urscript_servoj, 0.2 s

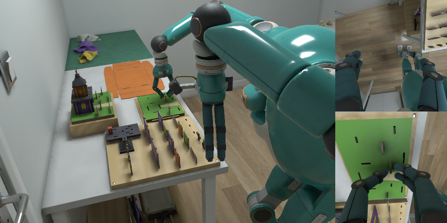R joints 97 92 -89 104 -81 73 16, 458 -398 42, -4 0 -100, -96 -27 3, 13, tips 0 -15 145, 12 15 147, -12 15 146. L joints 92 101 -34 127 -57 107 -32, 329 308 272, 0 0 -100, 0 -100 0, 126, tips 0 75 145, 12 -74 147, -12 -74 147. Torso joints 426. Base. Camera 392 857 631, 4 -88 -48, -100 -1 -7
servoj([1.6922, 1.6089, -1.5494, 1.8158, -1.4156, 1.2688, 0.2843]) # right
rq_move(229) # right
set_thumb([0.000, -0.015, 0.145]) # right
set_index([0.012, 0.015, 0.147]) # right
set_middle([-0.012, 0.015, 0.146]) # right
servoj([1.5979, 1.7571, -0.5978, 2.2086, -1.0021, 1.8684, -0.5521]) # left
rq_move(0) # left
set_thumb([0.000, 0.075, 0.145]) # left
set_index([0.012, -0.074, 0.147]) # left
set_middle([-0.012, -0.074, 0.147]) # left
set_torso([0.426])
set_base([0.000, 0.000, 0.0000])

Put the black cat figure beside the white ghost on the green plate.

servoj([1.7505, 1.6200, -1.5490, 1.8626, -1.3950, 1.3132, 0.3254]) # right
rq_move(228) # right
set_thumb([0.000, -0.016, 0.145]) # right
set_index([0.012, 0.014, 0.147]) # right
servoj([1.5921, 1.7576, -0.6008, 2.2095, -1.0054, 1.8638, -0.5552]) # left
set_torso([0.427])
set_base([0.000, 0.000, -0.0001])
